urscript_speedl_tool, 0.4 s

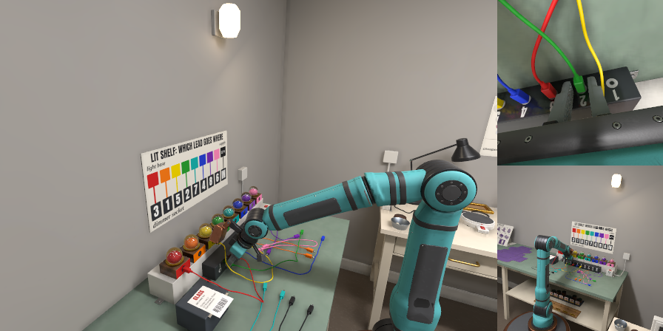R -64 643 838, -44 87 22, -44 0 -90, 23. Camera 681, 0 29 96, 100 -1 0

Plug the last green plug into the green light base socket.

speedl(in_tool([0.033, -0.113, -0.141, 0.21, 0.00, 0.37]), a=5)
rq_move(186)
